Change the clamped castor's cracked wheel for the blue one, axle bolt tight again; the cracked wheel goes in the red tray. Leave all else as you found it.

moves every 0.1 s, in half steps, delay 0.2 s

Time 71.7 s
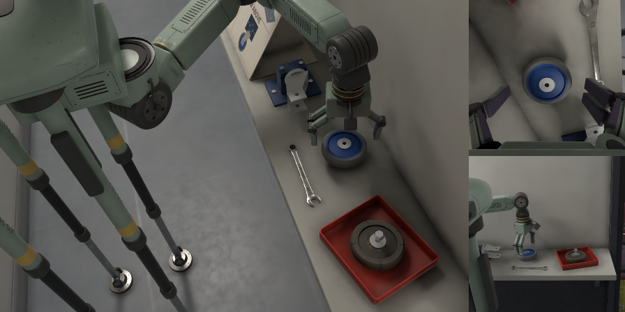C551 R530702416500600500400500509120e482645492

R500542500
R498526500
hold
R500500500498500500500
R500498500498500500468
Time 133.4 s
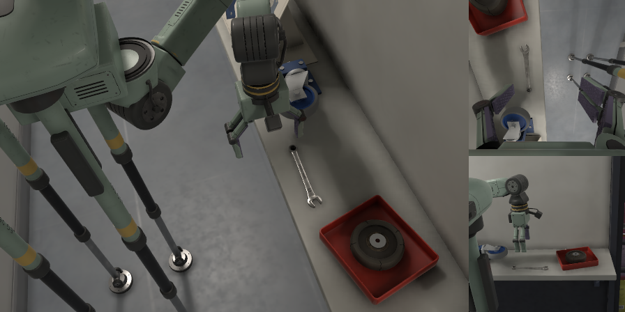C551 R489675396500600500402500479110e481631485

done
